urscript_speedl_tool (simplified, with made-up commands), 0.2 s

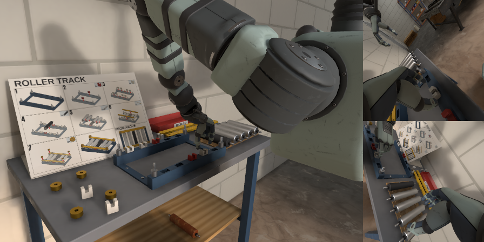R 297 190 949, 0 100 -1, -93 0 36, 59, tips 13 4 104, 18 76 105, 3 75 105, -10 76 102. L 82 303 745, 2 100 2, -71 3 -71, 29, tips 12 -11 105, 13 -68 106, 6 -37 60, -8 -34 53. Base. Camera 375, 1 29 96, 100 -2 0

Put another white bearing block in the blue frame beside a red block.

right: speedl(in_tool([0.000, -0.002, 0.000, 0.00, 0.00, 0.00]), a=5)
right: rq_move(66)
right: set_thumb([0.000, 0.000, 0.000])
right: set_index([0.000, 0.000, 0.000])
right: set_middle([0.000, 0.000, 0.000])
right: set_ring([0.000, 0.000, 0.000])
left: speedl(in_tool([-0.005, 0.027, -0.103, 0.00, 0.00, 0.02]), a=5)
left: rq_move(156)
left: set_thumb([0.000, 0.000, 0.000])
left: set_index([0.000, 0.000, 0.000])
left: set_middle([0.000, 0.000, 0.000])
left: set_ring([0.000, 0.001, 0.008])
set_base([0.000, 0.000, 0.00])
